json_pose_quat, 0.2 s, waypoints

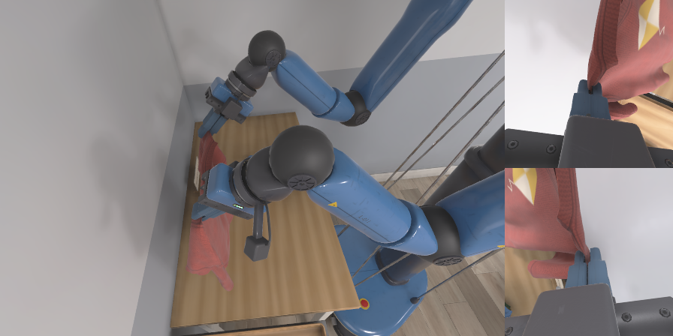R 652 -104 453, 70 17 -70, 71 -1 71, 6. L 654 111 454, 70 -18 -70, -71 1 -71, 3. Base. Camera 563 336 815, -2 -65 -76, -99 11 -6
{"right": {"position": [0.652, -0.104, 0.453], "rotation": [0.214, 0.631, 0.670, 0.327], "gripper": 0.006}, "left": {"position": [0.654, 0.111, 0.454], "rotation": [0.211, -0.622, 0.679, -0.328], "gripper": 0.003}, "base": [0.000, 0.000, 0.000]}

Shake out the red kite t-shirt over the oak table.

{"right": {"position": [0.651, -0.104, 0.454], "gripper": 0.003}, "left": {"gripper": 0.002}}
